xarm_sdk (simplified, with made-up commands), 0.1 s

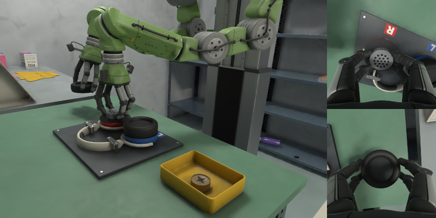R 530 -250 944, 31 -4 -95, -11 -99 0, 78, tips 19 -49 147, 18 45 146, -18 46 146, -18 -50 146. L 538 -2 907, 0 -1 -100, -32 95 -1, 36, tips 19 26 146, 18 -26 146, -18 -26 146, -18 26 146. Base. Camera 886 617 1152, -63 -71 -32, -76 66 3
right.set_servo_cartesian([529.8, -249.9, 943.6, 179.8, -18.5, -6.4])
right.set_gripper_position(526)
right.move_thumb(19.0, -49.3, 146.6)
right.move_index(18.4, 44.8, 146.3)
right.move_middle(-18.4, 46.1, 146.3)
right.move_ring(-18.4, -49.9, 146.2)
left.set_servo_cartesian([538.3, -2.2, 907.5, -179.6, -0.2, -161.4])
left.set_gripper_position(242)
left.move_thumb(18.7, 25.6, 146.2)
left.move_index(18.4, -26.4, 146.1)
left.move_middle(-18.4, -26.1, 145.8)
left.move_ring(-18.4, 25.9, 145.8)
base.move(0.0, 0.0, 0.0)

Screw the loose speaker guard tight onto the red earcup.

right.set_servo_cartesian([530.2, -250.1, 943.5, 179.8, -18.4, -6.4])
right.set_gripper_position(428)
right.move_thumb(18.5, -31.8, 145.6)
right.move_index(19.4, 17.8, 142.3)
right.move_middle(-17.4, 19.1, 142.3)
right.move_ring(-17.4, -20.0, 143.1)
left.set_servo_cartesian([539.9, -1.7, 905.7, -179.9, 0.2, -191.4])
left.set_gripper_position(142)
left.move_thumb(17.8, 5.6, 139.1)
left.move_index(19.4, 2.5, 135.3)
left.move_middle(-17.4, 1.2, 135.2)
left.move_ring(-17.4, -2.8, 134.0)
base.move(0.0, -0.1, 0.0)
